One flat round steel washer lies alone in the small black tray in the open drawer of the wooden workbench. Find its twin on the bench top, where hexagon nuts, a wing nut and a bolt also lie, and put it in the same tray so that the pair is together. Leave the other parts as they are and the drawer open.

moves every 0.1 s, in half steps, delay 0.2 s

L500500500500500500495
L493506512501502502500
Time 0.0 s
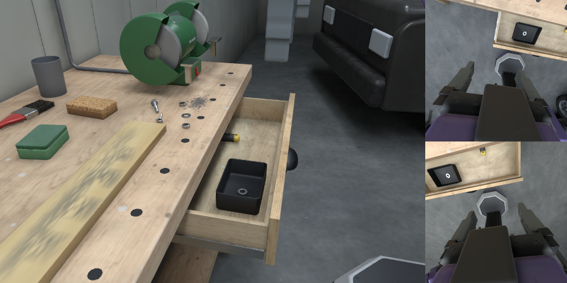C529 R556535479500600500526500597094e630490517 L522530368500600500525500597094e587499321

L482514532502504506491
L467526559503506510500
L453534586505506511494
L442544605506506513500
L435550618506506513495e445514569
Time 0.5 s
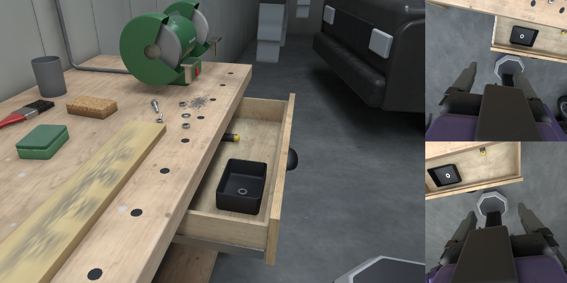C529 R556535478500600500526500597094e630490517 L519532373497600501527500596077e585500323

L432552623506508515500e443518578
L431554625506508515494e443522585
L431554625506508515500e447524592
L430554628506506515494e451528599
L430554628506508515500e455534606
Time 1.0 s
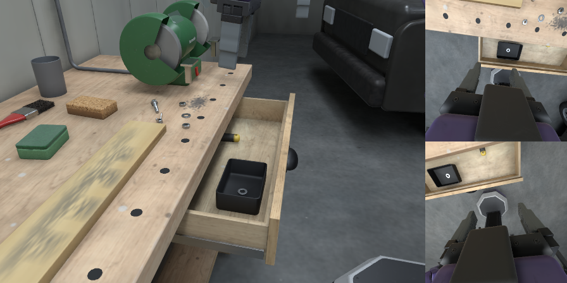C529 R556535479500600500526500597094e630490517 L506542396489599504532499595066e575502337

L430556628506508515495e458540611
L433560625506508515500e463548614
L434566622506506515494
L437578615506506515500
L441588608506506515495
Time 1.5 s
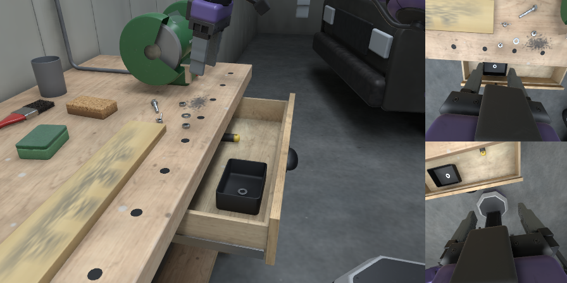C529 R556535479500600500526500597094e630490517 L492553420481598508536499593049e565508358

L449594593504508515500
L458590574504508515500
L469576554504506513500
L479558535
L487538520
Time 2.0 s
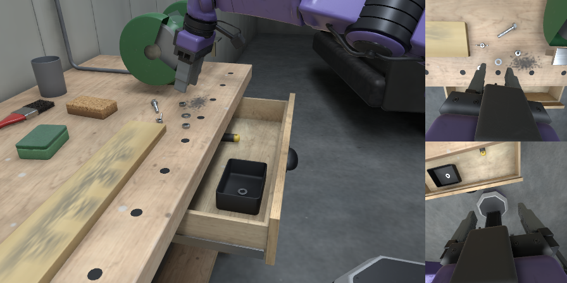C529 R556535479500600500526500597094e630490517 L482570439473596512541500591044e562522379

hold
hold
hold
hold
L500522500
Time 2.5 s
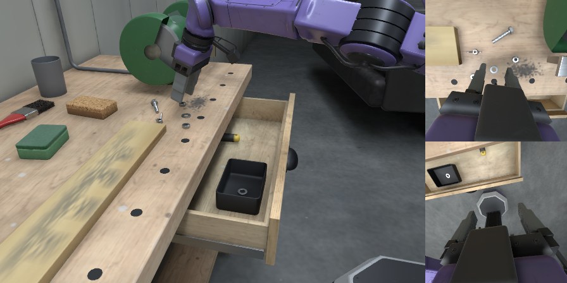C529 R556535479500600500526500597094e630490517 L480576443471595513542500591044e562527384

L498542501
L498558501
L498560499
L498548499
L500536500502500501500
L500522500
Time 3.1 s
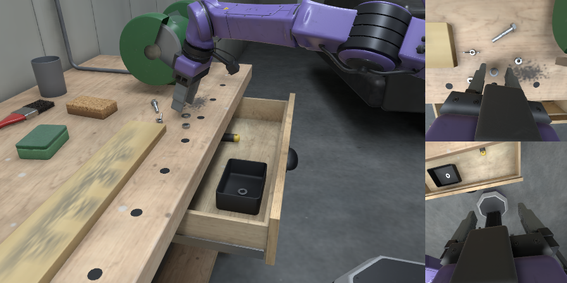C529 R556535479500600500526500597094e630490517 L479583443471595513542500591044e561530384

hold
hold
L500506500499500498460
L500506500499500498460
L501506502499500498460
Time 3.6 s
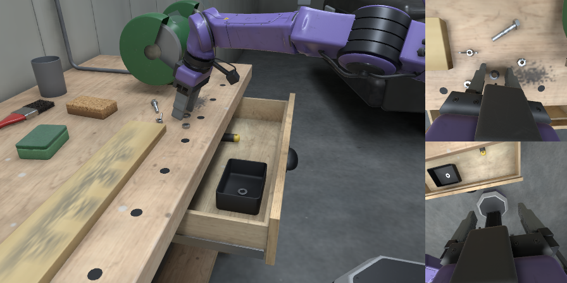C529 R557535479500600500526500597094e630490517 L479587443470594514542500591044e561530382

hold
hold
hold
L504488499499500498500
L509466495499500496500e500486492
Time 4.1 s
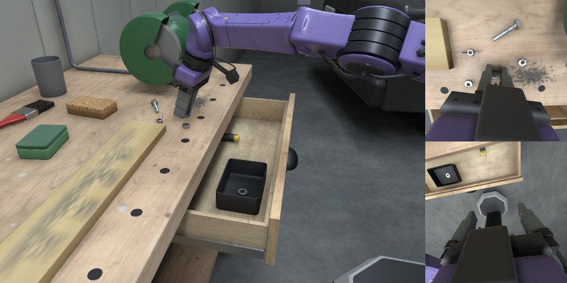C529 R557535478500600500526500597094e630490517 L479587443470594514541500591022e561531383

L525438485496500495500e498462471
L544420471496498493500
L572428453496498493500
L596446434495498491500
L615474422497498490500e518418364
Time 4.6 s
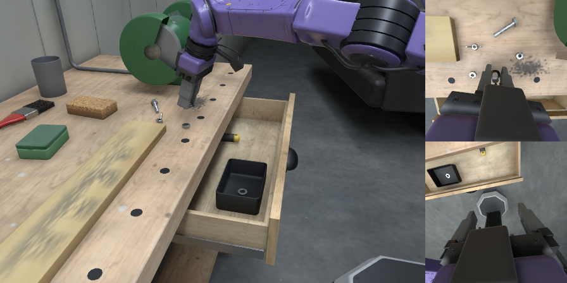C529 R556535479500600500526500597094e630490517 L483579440473595512541500591022e561526379

L624498418497498488500e525436366
L623526420497498488500e524458379
L613554427495498489500e522478400
L590588442495498489500e510500431
L565612457495498491500e497520459
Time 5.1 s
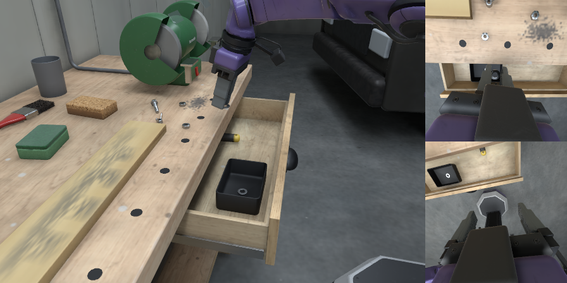C529 R556535478500600500526500597094e630490517 L505576426477597510540500592022e564511354

L541618474495498491500e487532485
L521610486497500490500
L509584495498500494500
L504562499
L502536499
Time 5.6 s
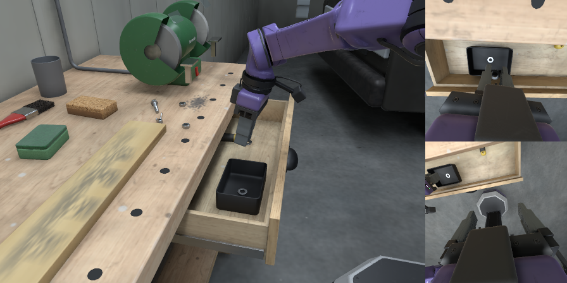C529 R556535479500600500526500597094e630490517 L516596419483598507539500592022e564514346

hold
hold
hold
hold
L506516490
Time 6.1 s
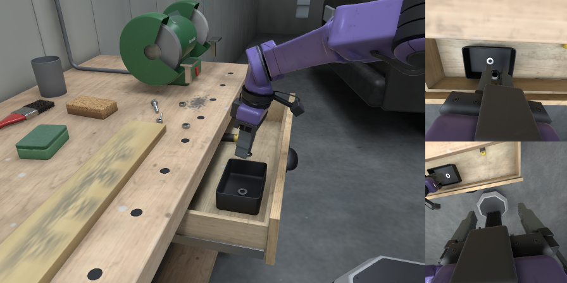C529 R556535479500600500526500597094e630490517 L516602419484598507539500592022e563517347

L513534480
L519558470e496520478
L521574465e494528477
L518584468e490534486
L512588476e488538495
L507580488
